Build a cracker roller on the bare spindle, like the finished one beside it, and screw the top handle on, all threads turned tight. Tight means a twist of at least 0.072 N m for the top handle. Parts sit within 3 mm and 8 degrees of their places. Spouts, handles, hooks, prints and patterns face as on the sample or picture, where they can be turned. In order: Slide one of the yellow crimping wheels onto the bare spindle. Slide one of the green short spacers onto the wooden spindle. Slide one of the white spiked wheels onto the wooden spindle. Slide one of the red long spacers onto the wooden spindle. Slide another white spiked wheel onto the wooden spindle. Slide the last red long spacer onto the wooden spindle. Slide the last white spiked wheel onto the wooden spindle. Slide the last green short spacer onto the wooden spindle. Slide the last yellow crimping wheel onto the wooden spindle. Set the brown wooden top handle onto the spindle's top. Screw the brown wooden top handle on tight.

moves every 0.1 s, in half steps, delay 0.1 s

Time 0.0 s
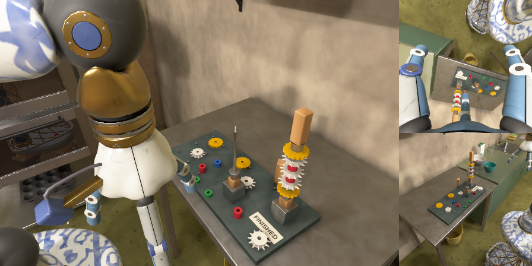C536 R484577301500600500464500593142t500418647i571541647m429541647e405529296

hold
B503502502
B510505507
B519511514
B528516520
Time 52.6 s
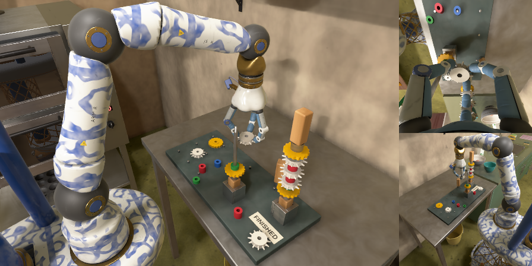C536 R532609397501600500600499504038t500470646i515509642m472519646e457534369

R484410490499478501500
R479428479500480503500
R471450466500482503500
R471472461500486500500
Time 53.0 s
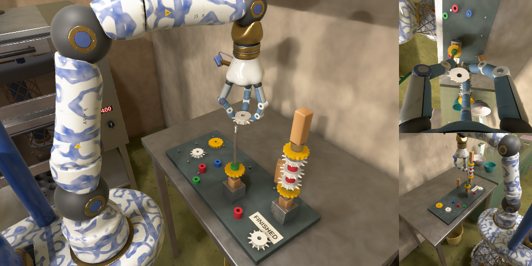C536 R528591393500600500598500520038t500470646i514509642m472519646e453532364

R476490465500488500500
R483504477
R491510489499498501500
hold
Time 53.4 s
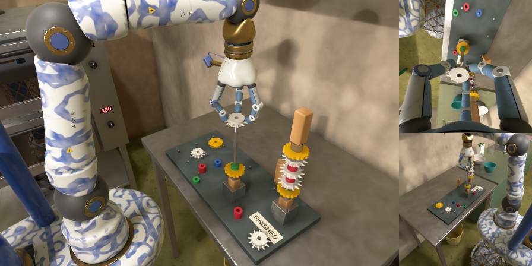C536 R523590387500600501596500527038t500470646i514509642m472518646e447529357

R499502499t500511497m509486496
hold
R500500500
hold
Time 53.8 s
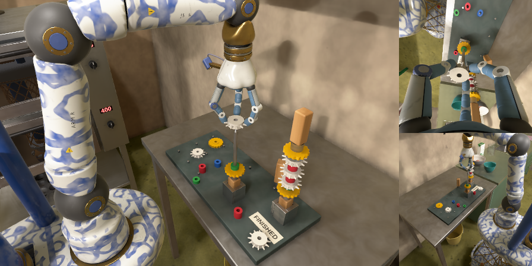C536 R523591387500600500596500527038t500470646i514509642m471518647e447529357

hold
hold
R501502501500496500500
R500504506497490500500
R500506508497486500500
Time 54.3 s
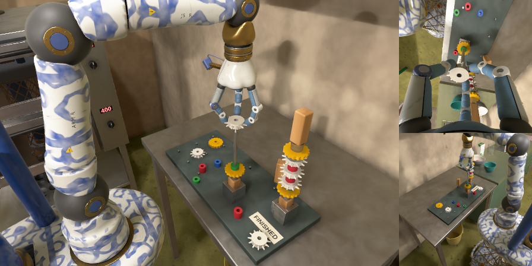C536 R523591387500600500596500529037t500470646i514509642m471518647e447529357

R500506508497484500500
R500506506497488500500
R500508503
R499510501500498500500
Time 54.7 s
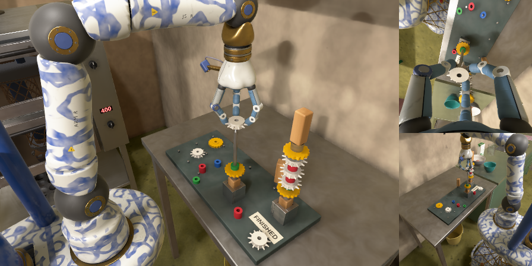C536 R523592388500600497592501538037t500470647i514509642m471518647e448530358

R500510500
R500510500
R500510500
R500510500
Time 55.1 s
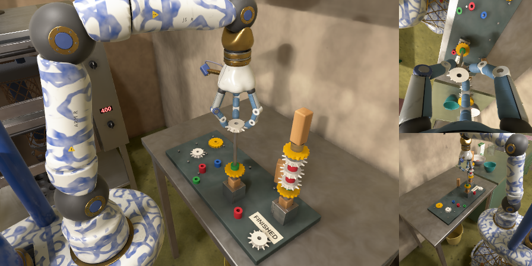C536 R523595389500600498592501539037t500470647i514509642m471518647e448530358

R500510500
R500510500
R500510500
R500508500
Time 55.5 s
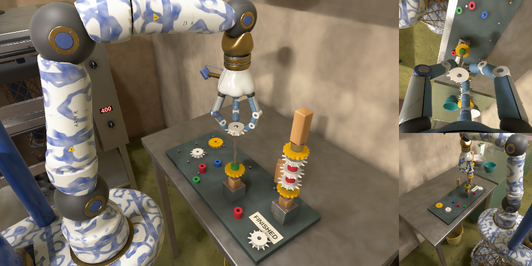C536 R523597389500600498592501539037t500470647i514509642m471518647e448530358

R500504500
hold
hold
R500518500
R500538500497500500500
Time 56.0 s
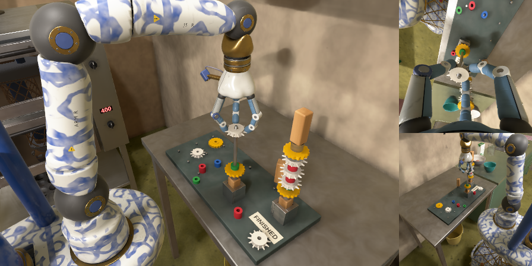C536 R523598389500600498592501539037t500470647i514509642m471518647e448530358

R501546501487500502500
R501544504477500503500
R500542506470500504500
R501540504469500503500
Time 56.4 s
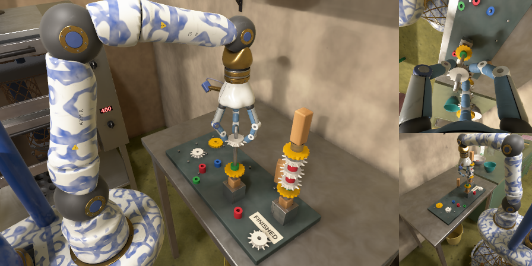C536 R523607389499599489592506539037t500470647i514509642m471518647e451531362

R500542503470500502500e522518555
R500546503475500503500
R500550503483500503500
R500552500
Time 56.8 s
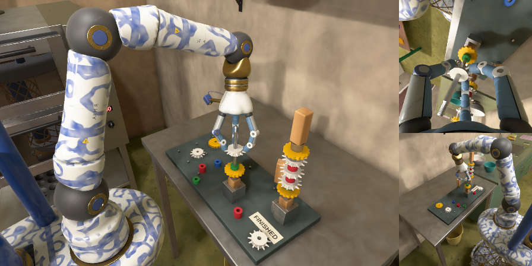C536 R523616389496594468592516536037t500471647i514509642m471516647e456535373

R499540499
R499526499
R500514500
hold
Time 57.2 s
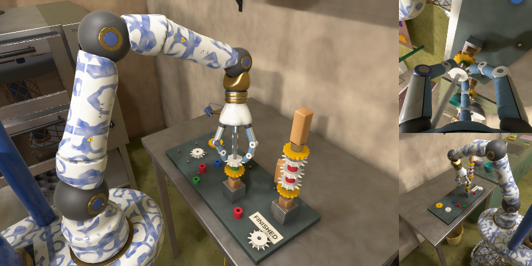C536 R523625389496593465592518536037t500470647i513509642m471516647e458537377

hold
Ri501498501m511489496
Rt500508498i501499501m508492497
Rt500503499i500499500m503497499
Rt500499500i500501500m499500500
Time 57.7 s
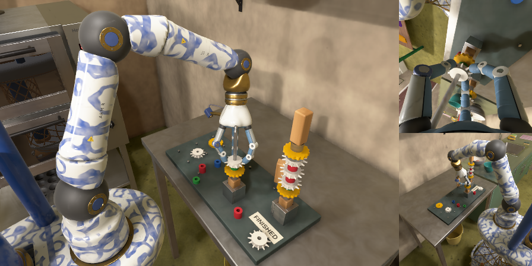C536 R523626389496594465592518536037t500470647i514509642m471516647e458537377

Rt500499500i501501500m499500500
Rt500498500i502501500m498501500
Rt500498500i503501500m498501500
R501498501t500495500i508504502m495503500
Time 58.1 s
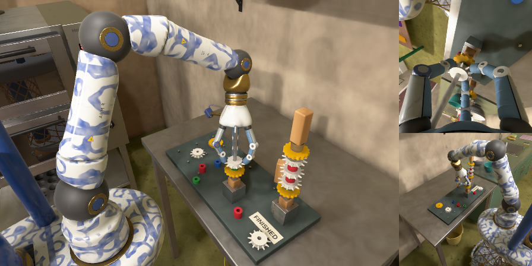C536 R523626389495594465592518536040t500468647i514510642m469518647e458537377

R501490510t500494499i514508503m493504499
R503482520t500495500i514508504m496502500
R502472530501498499500i511505503m500501500
R500468528504494499500t500499500i506503501m503499500
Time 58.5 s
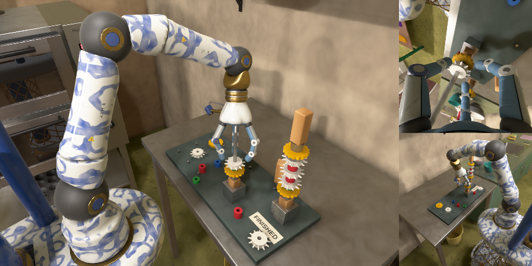C536 R523624391496594465592518536058t500462646i527516645m463521646e458537378

R494468497507484499500i504501500
R488472463511474497500i502501500
R484474442514468497500m501499500
R483476438514466497500
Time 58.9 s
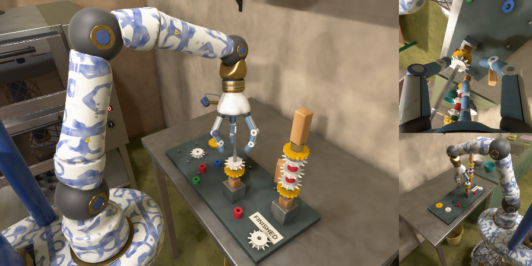C536 R522617391501595470587514547062t500461647i533519646m466520647e454534371

R478482442514466500500
R476490442514466500500
R476504442516466501500
R478522445514466503500
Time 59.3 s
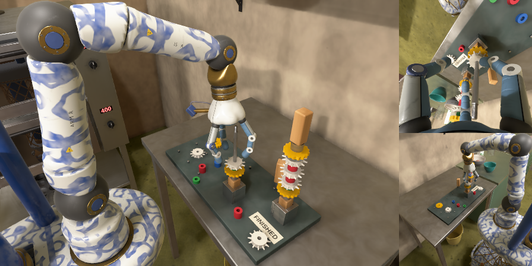C536 R518614378509598482572506569061t500461647i533519646m466520647e443528354

R490548453514466503500
R504570465516466504500
R517580474514466506500
R525582483513468504500
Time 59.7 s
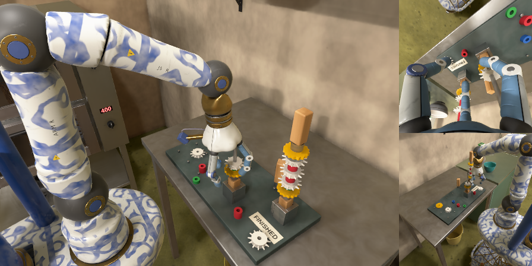C536 R515624369509600497551498586061t500461647i533519646m466520647e439528347

R528570491513470504500
R527556493510474504500
R523548494507478504500
R517542497506484503500
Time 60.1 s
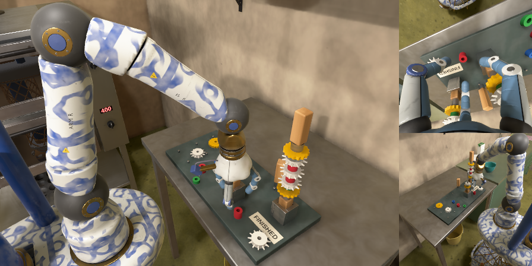C536 R521639366505600507531492595061t500461647i533519646m466520647e451530357

R510532499504492501500
R503520500
R500510500500498500500
hold
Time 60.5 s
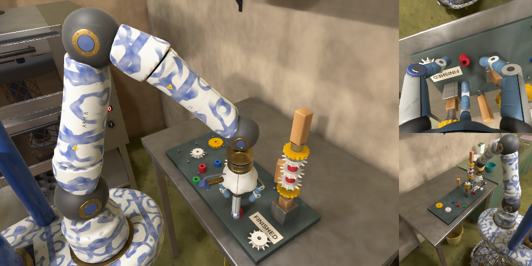C536 R523647366502599510524490596061t500461647i533519646m466520647e459532361

hold
hold
hold
R500512500t500505500i496497500m505497500
R499526499t500511500i491495500m510494500
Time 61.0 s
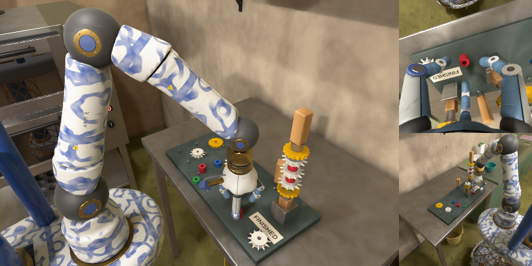C536 R523647366502599510524490597061t500461647i533519646m466519647e459533361

R499532499t500512500i490494500m510494500
R500530500t500502499i497499499m503498499
R500524500t500505499i493496498m507496498
R500518500t500503500i497498500m503498500
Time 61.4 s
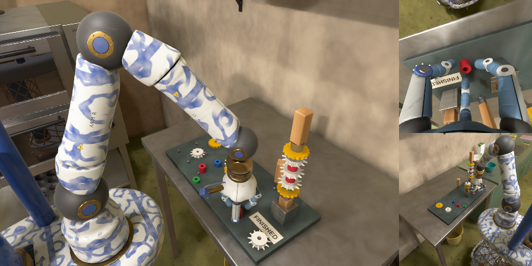C536 R523654366502599510524490597041t500471646i525514646m475514646e463534363

Rt500502500i498499500m502499500
R500502500t500500501i501500501m499500501
R500500500t500501500i499499500m501499500
Rt500505498i495497498m506497498
Rt500504500i497498500m503499500
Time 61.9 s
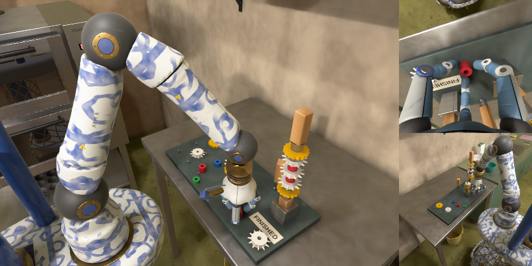C536 R523656365502599510524490597035t500474646i522513646m478512646e465535363

Rt500508501i494497501m506497501
Rt500509501i493496501m508495501
Rt500503500i498499500m502499500
Rt500502498i496498497m505497497
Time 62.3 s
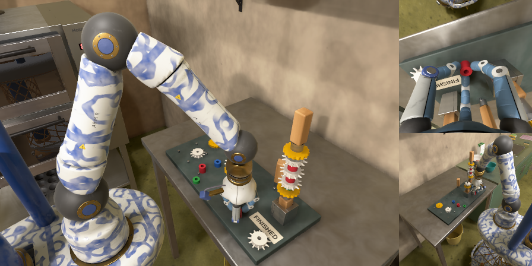C536 R523656365502599510524490597021t500482647i517510647m484509647e465535363

Rt500506496i490495494m510495494
R500498500t500509495i487493493m513493493
R500486500i489493495m512494494
R499472499501502499500
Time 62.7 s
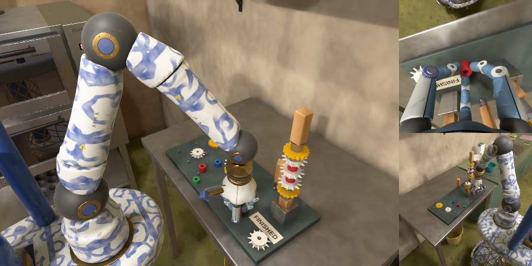C536 R523655365502599510524490597019t500483646i515509645m485508646e464535363

R493458499501508499500
R487444499500516500500
R483434500499524501500i489494494
R480430503499530501500
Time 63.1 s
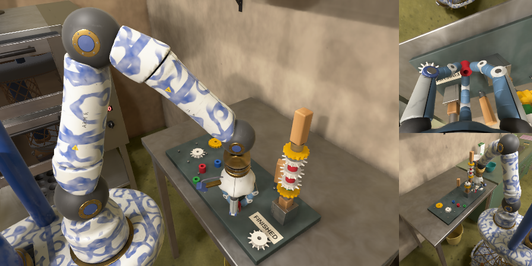C536 R522647365504599510530489595018t500483645i516509646m485508646e457532360

R483422506500534500500
R487416513500534500500
R490414516500536500500
R493418518500536503500
